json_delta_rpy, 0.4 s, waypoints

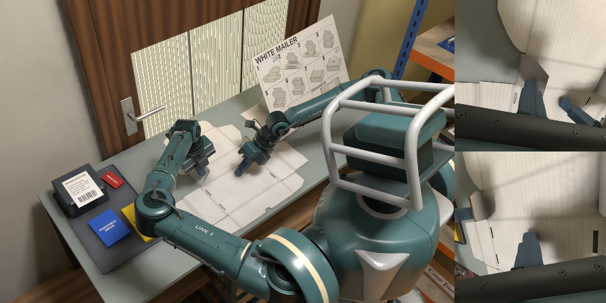R 493 -31 17, 19 52 -83, 11 -85 -51, 0. L 546 77 48, 4 -22 -98, -1 -98 22, 0. Base. Camera -205 578 1059, 54 -44 -72, -62 -78 1

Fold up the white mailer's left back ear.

{"right": {"position": {"x": -0.5, "y": -0.7, "z": -22.8}, "rotation": {"roll": -1.4, "pitch": 1.0, "yaw": 0.0}}, "left": {"position": {"x": 2.7, "y": -15.0, "z": -28.7}, "rotation": {"roll": 1.6, "pitch": 0.2, "yaw": 0.0}}}
